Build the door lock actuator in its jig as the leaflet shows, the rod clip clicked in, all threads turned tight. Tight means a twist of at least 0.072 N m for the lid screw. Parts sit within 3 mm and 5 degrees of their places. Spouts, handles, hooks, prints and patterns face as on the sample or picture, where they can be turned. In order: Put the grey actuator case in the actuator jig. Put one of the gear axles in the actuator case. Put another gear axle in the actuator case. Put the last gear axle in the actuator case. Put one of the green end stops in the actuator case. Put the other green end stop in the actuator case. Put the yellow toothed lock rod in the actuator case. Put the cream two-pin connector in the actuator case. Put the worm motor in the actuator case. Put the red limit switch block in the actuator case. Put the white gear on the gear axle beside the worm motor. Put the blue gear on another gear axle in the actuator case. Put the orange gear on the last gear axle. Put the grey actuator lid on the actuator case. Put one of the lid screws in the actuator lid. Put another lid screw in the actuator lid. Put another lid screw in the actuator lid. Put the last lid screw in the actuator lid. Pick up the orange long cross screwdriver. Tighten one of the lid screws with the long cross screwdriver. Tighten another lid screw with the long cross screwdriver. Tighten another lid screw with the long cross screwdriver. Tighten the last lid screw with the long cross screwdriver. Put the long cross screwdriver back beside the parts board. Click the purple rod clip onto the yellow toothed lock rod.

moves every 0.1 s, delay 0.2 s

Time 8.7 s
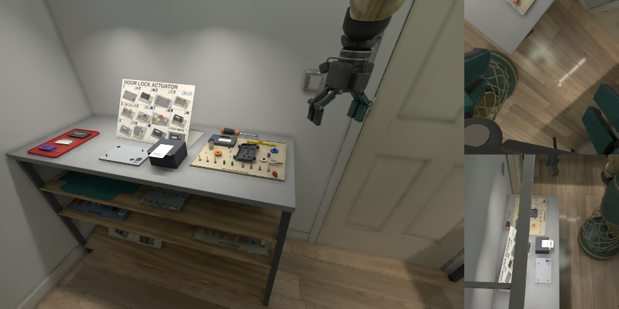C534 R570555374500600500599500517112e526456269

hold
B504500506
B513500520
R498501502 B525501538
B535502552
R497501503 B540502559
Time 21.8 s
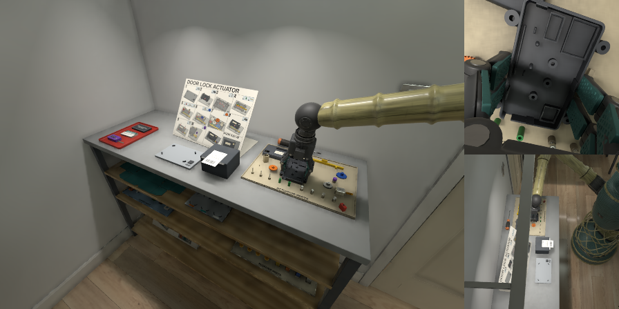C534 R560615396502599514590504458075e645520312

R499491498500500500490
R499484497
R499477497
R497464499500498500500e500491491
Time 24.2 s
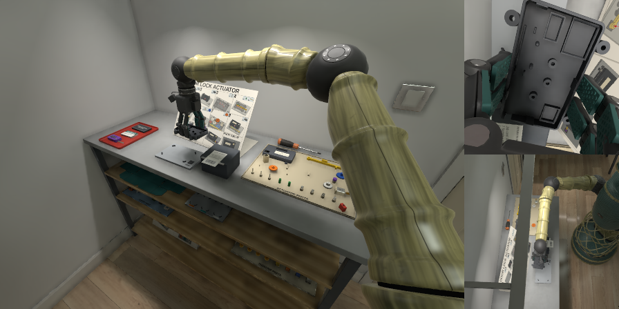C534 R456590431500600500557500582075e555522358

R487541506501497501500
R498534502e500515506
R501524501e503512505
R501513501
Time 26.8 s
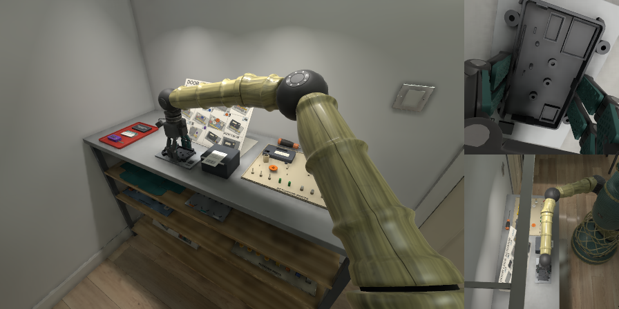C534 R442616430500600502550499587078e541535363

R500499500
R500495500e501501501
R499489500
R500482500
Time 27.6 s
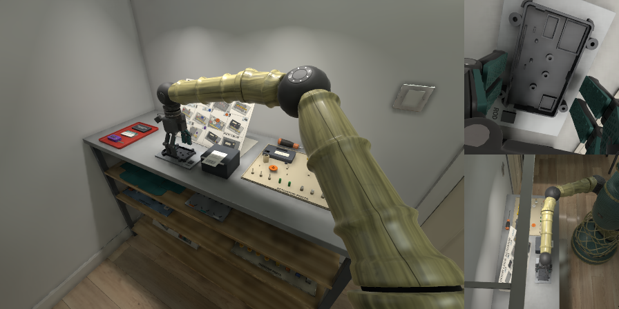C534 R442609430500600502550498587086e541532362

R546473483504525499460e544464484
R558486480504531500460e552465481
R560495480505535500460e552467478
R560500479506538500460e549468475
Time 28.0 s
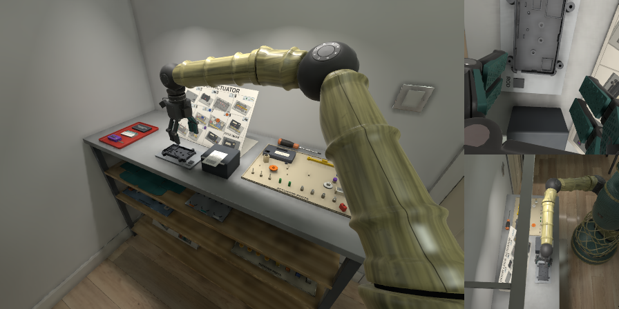C534 R454593426502600506568494573081e553519356

R561500478507540501471e546468472
R562500478507540502500e544470469
R561500479507539502500e541472467
R560501479507537503500e539475466
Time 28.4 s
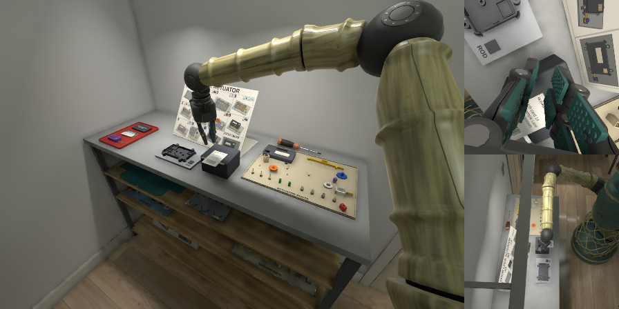C534 R480592416506599513596491525015e574504345

R561501478507534503500e539478465
R558506479507528503500e537485469
R552514482505523502500e533491475
R534525488503514501500e519500489
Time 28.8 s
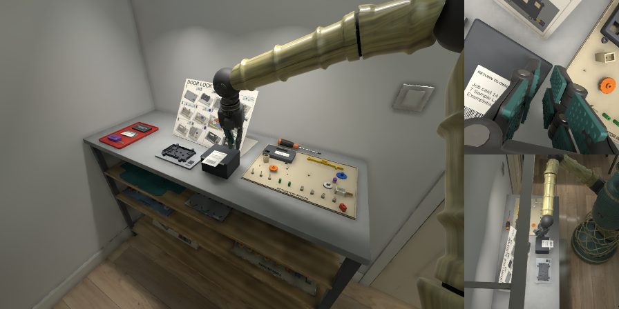C534 R506592407510597520595496471016e592494331

R517532494e507506502
R506528498
R501517500
R499507499
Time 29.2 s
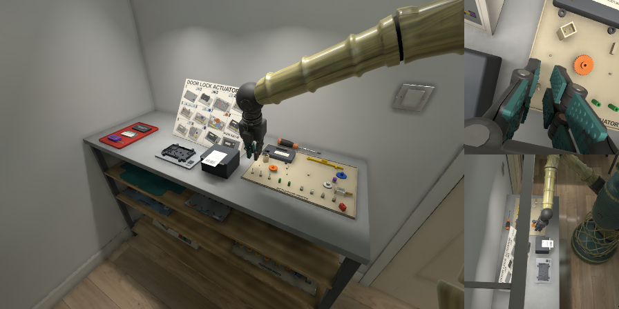C534 R521601402512596523587501450016e602493325

hold
R500500500
hold
R500501500
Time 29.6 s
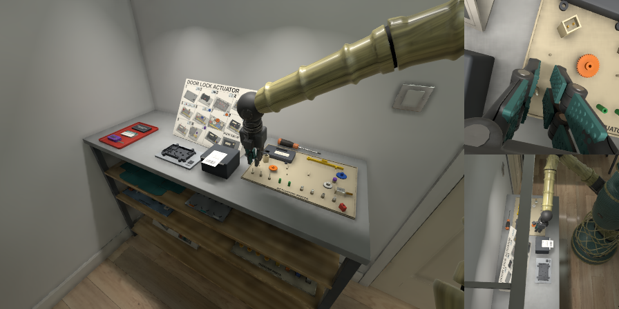C534 R522606401513597523587500450016e601494326

R499508499
R500515499
R500517500e499507507
R500513500
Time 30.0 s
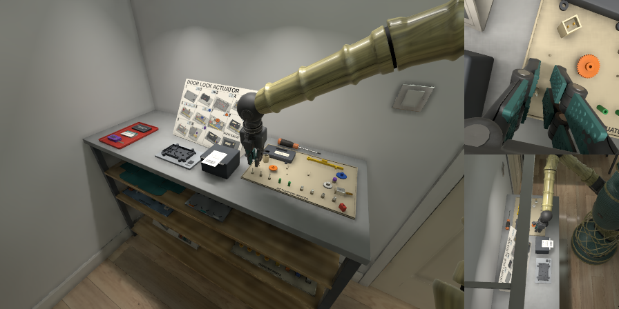C534 R522607401513597523587500450016e600494327

R500507500
R500502499500500500484
hold
hold
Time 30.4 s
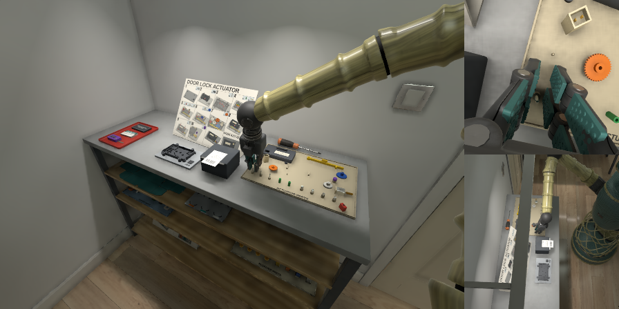C534 R522613401513597523587500450016e599496329

hold
R499499500
R499495500
R500491500
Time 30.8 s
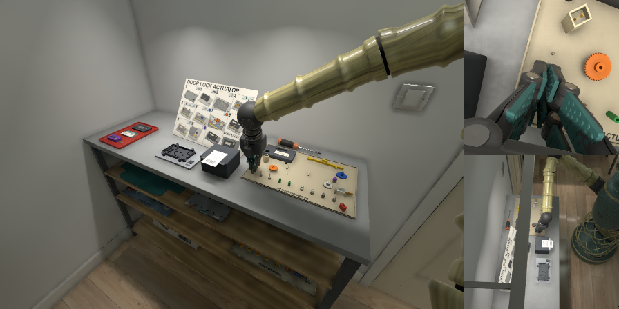C534 R522613401513597523587500450003e600496329

R500484500
R499477500e505494492
R496463501e505491489
R490452504e499488488
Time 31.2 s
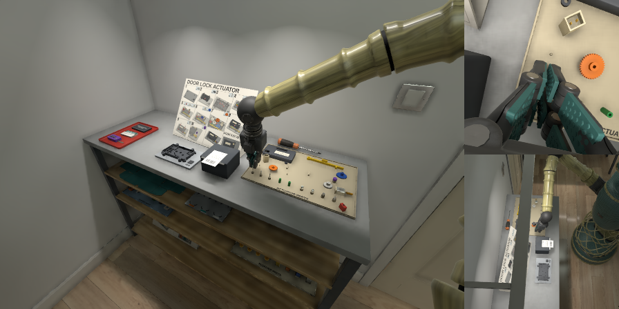C534 R522608401513597523587500450003e600494327

R473455511e481489498
R454467519e461493512
R441484526e447498522
R437496527e442504526
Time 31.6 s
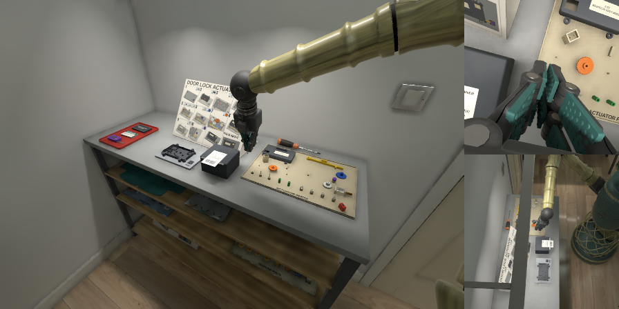C534 R514590405513597523587500450003e598490324

R437500527e442509526
R437501527501500501500e443513524
R436501528e441516523
R436501527e441518521
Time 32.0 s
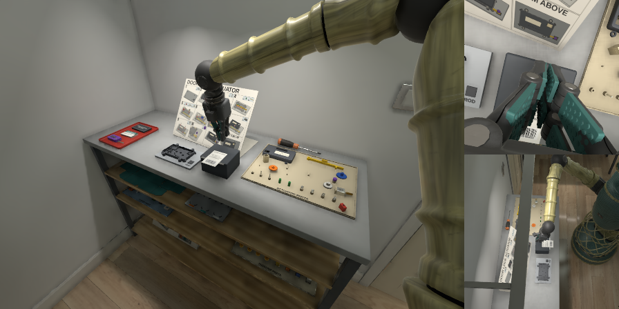C534 R491587415513597522587499450003e575491334

R437501527e440521519
R436502527e439526517
R438509527e439531515
R443517524e443535514
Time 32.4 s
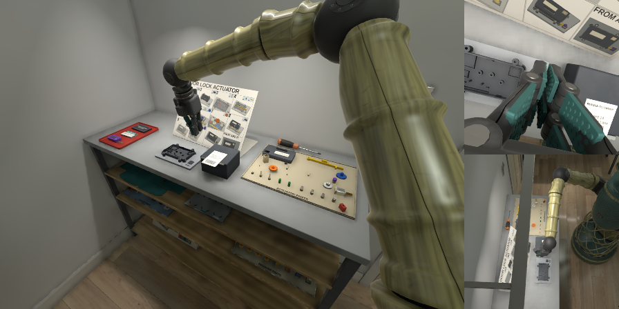C534 R464587427513597521587499450003e549500344

R460531517e460532512
R479542510e478526510
R494538505e492517508
R499527501e498511506
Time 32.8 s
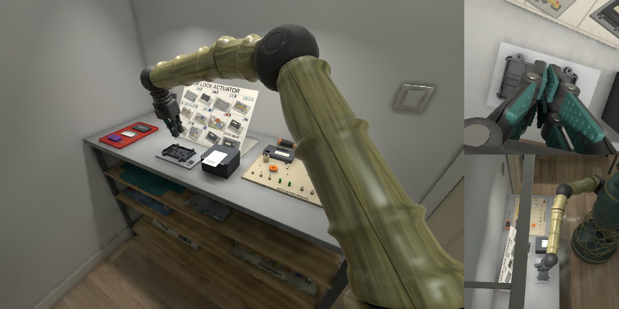C534 R440597437513597522587499450003e526514350

R500514499
R500506500
hold
hold
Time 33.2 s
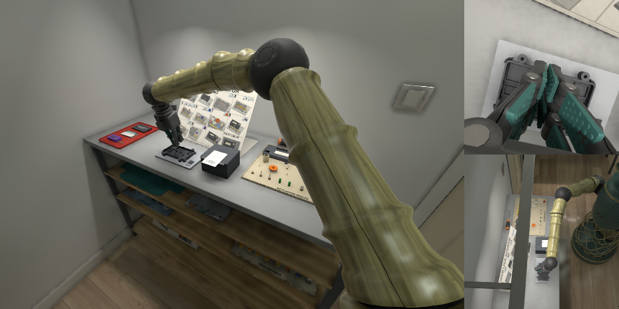C534 R439607437513597522587500450003e523519352

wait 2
R500503499
R500507499
R500507500
R500504500
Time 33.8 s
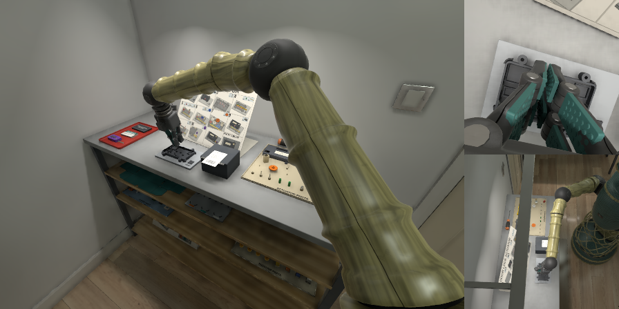C534 R439607438513597522587500450003e523519353

R501502499
R501502499
R500501501
R499501502
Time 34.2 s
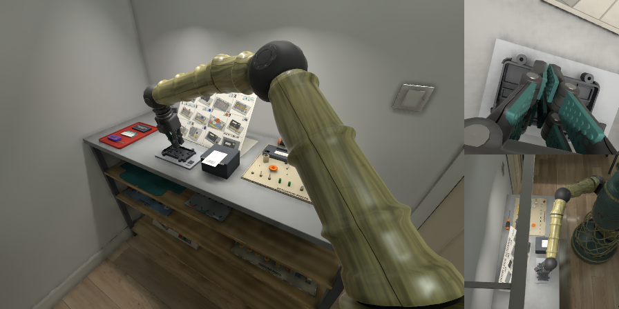C534 R439610437513597522587500450003e523520353

R498501500
R498502499
R499503499
R500504500
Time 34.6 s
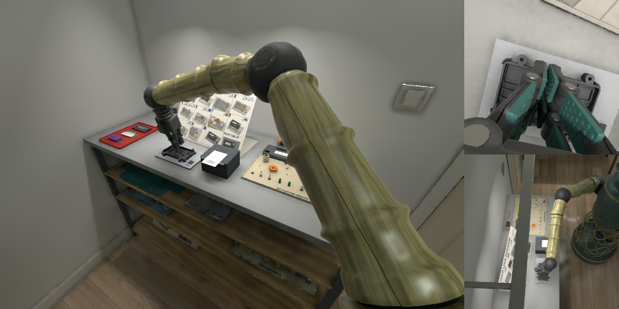C534 R439610438513597522587500450003e522521353

hold
hold
R501505500
R501507500
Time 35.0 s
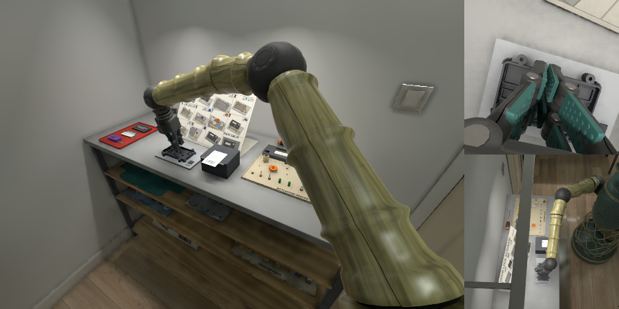C534 R439610438512597522587500450003e522521353

R500504500
R500501500500500500510
R500501500500500500503
R500499500
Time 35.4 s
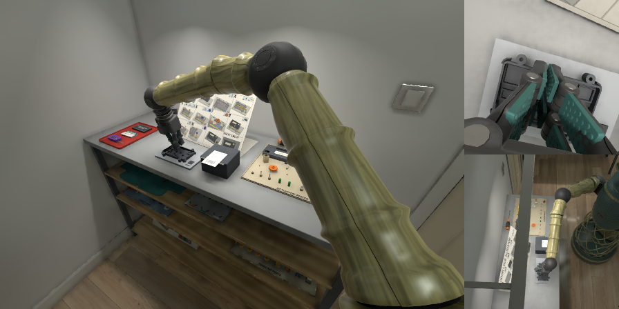C534 R439611438512597522587501450003e522520353

R500494499497500502500
R500489499493500504500
R500489500492500504500
R500492501494500503492
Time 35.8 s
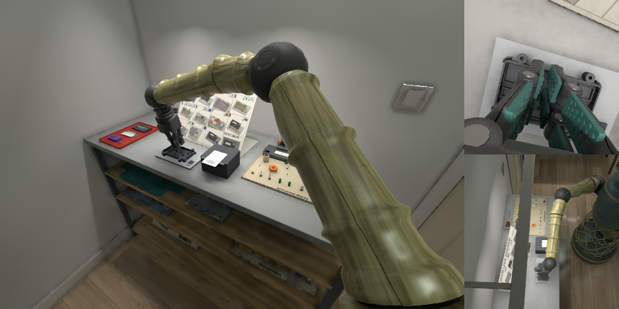C534 R439610437511597521587501450008e523521353

R499497500497500502500
R500503499
R501508500e502505503
R501511500501500499500e502505503
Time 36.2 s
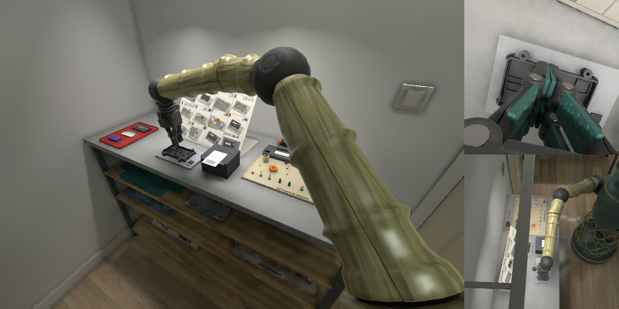C534 R439607437506599512587501450000e525523355

R501512500
R500516500501500499500
R500515501
hold
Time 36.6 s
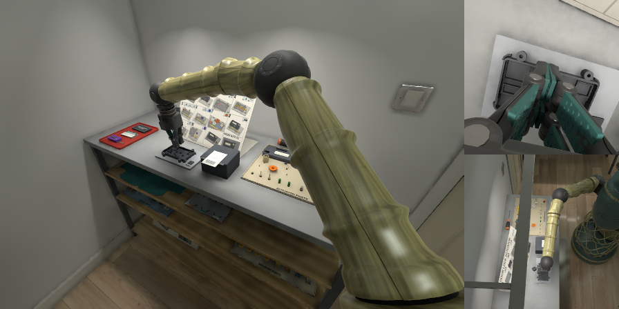C534 R439609438506599513586501450000e526524357

R499509501
R499504500499499499500
R499503500
R499503500500500500500
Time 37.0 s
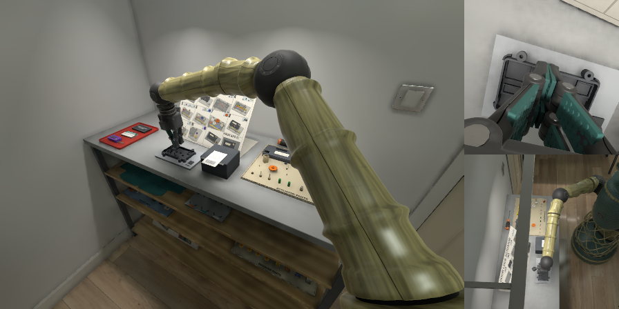C534 R439609438506599513586501450000e526524356

hold
hold
R499499500
R499494500500500500510
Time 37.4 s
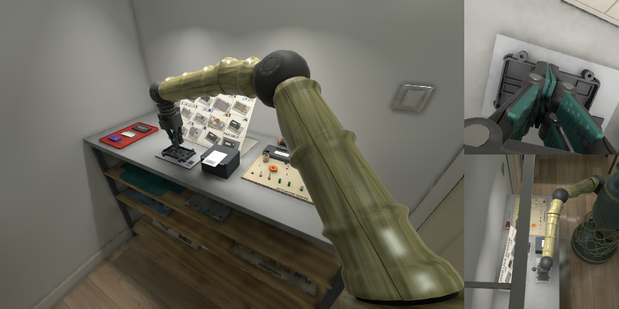C534 R439609438506599512587501450000e526524356

R499488500500500500507
R501482499
R508470496e510486495
R518461492e521477492
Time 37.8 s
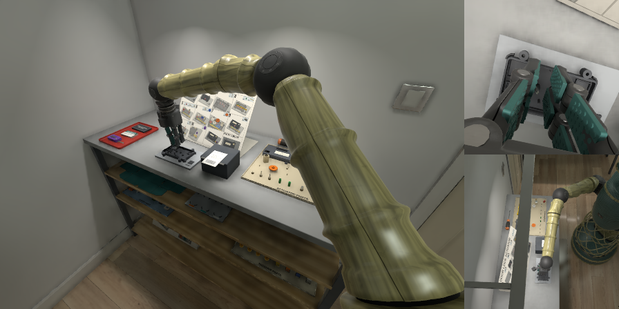C534 R439606437506599512587500450016e526523355

R535468485501500500500e538468489
R549484478502500499500e551466488
R557496475e557469486
R558500474501500499503e556474484
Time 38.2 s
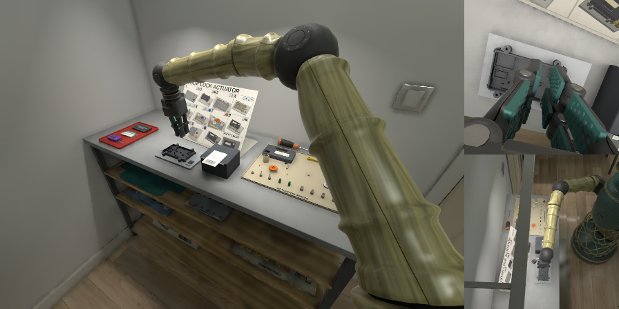C534 R450593433507599513587501450013e535513352

R557500474502500498500e554477482
R558500474e553479480
R558500474501501498500e551481479
R558500474502501498500e551484477
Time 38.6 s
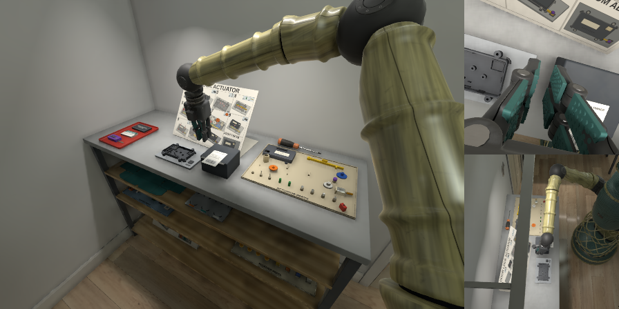C534 R474592422508598517587501451016e559501344

R558500474502500498500e550486475
R558500474501500498500e549489474
R557500475501500498500e549492473
R557502475501500498500e549495473
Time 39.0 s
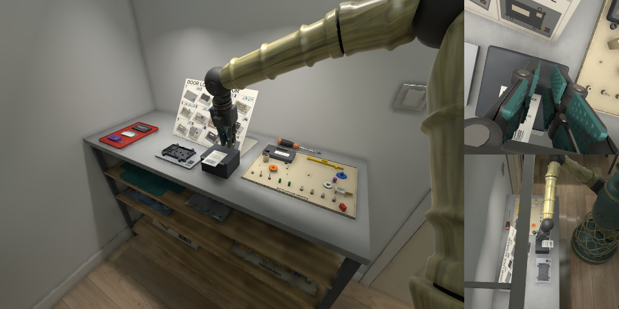C534 R499592410510597520587501450016e582493334

R554508476501501498500e546499475
R549515478e540504479
R533526485500500499500e525508491
R516531493e509509503
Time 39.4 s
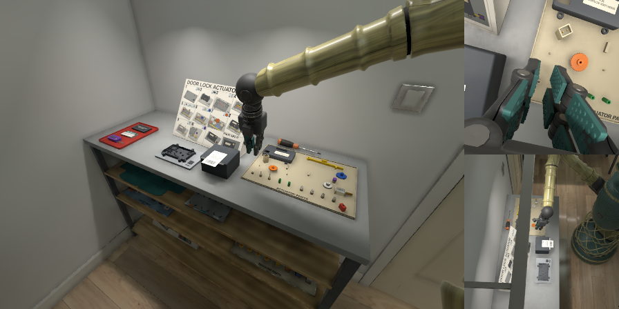C534 R523594400512597523587501450016e603491322

R504526499e499506508
R501517499e497504507
R500508499
hold
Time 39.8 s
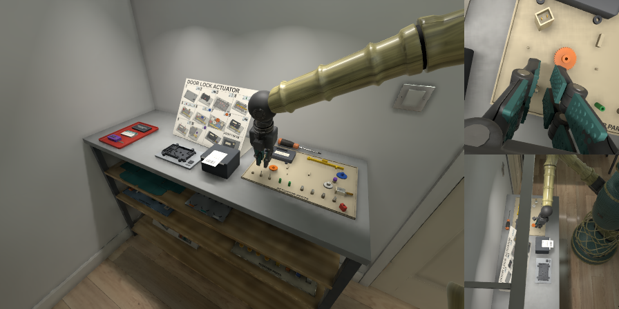C534 R529605397513597523587500450016e610494321

hold
hold
R500507500
R500515500
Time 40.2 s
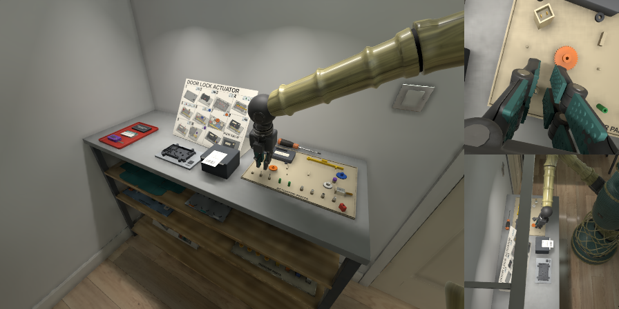C534 R529606397513597523587500450016e609495322

R499517500
R499513500e498505507
R500507500e500505504
R500502500500500500484
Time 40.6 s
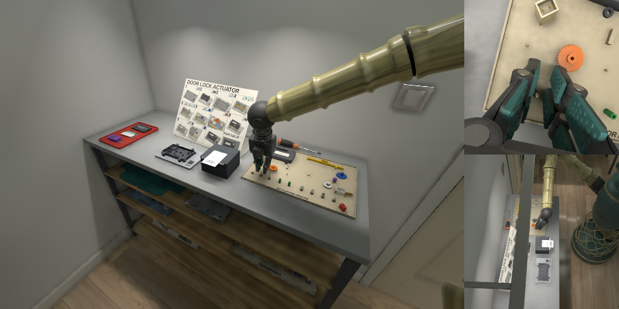C534 R529612397513597522587500450016e608496324

hold
hold
hold
R500499500
